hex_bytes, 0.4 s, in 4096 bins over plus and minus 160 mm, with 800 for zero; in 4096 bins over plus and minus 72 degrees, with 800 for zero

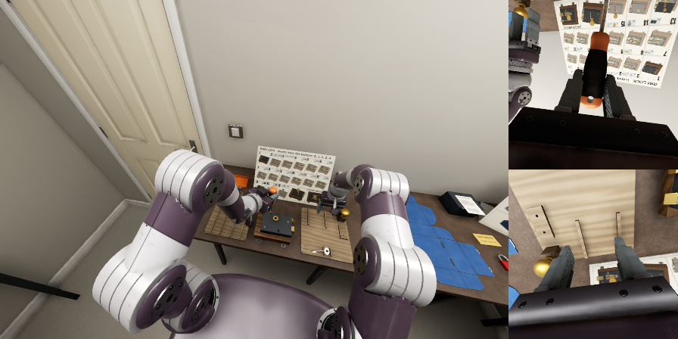R 345 718 437, 0 100 0, -98 0 20, 60. L 74 572 432, 58 48 66, -75 0 66, 32. Base. Camera 1748, 0 70 71, 100 0 0

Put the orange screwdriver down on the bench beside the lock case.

77F76C7F78008008005B685F8668DA7619E977EC9E800800800
